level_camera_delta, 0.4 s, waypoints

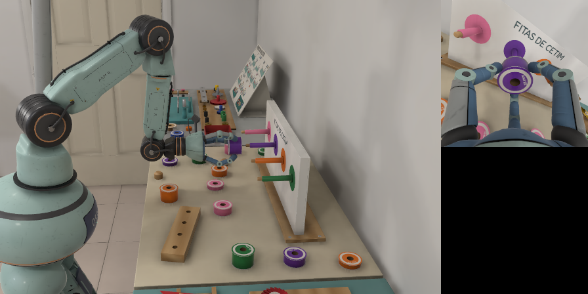R 42 579 1407, 100 1 8, 8 -1 -100, 51, tips 0 -32 146, 29 17 146, -30 17 146. Base. Camera 729, 0 38 92, 100 -1 0

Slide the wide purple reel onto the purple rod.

R507500502500500500485t500512496i486491496m515491495 B500500500
